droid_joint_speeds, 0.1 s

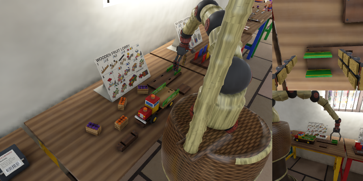R joints 37 65 18 48 0 48 -54, 653 -468 83, 1 0 -100, -28 96 -1, 110. Torso joints 387. Base. Camera -237 570 871, 64 -46 -62, -55 -83 4

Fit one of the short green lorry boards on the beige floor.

[0.00, 0.12, -0.01, -0.08, 0.00, -0.02, 0.00, 0.17, 0.000, 0.000, 0.000, 0.00]
